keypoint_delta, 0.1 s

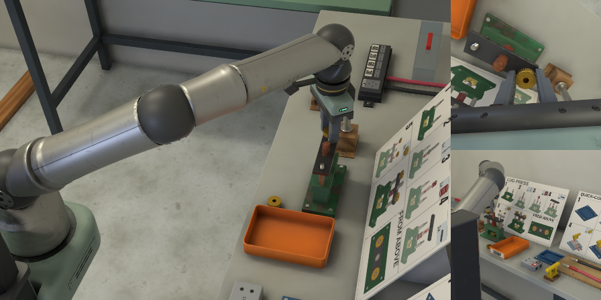R 143 990 1041, 0 100 0, -30 0 95, 29. Base. Camera 1132, -5 70 71, 100 8 0

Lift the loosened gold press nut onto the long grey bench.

R493480507490500528512500474 B500500500
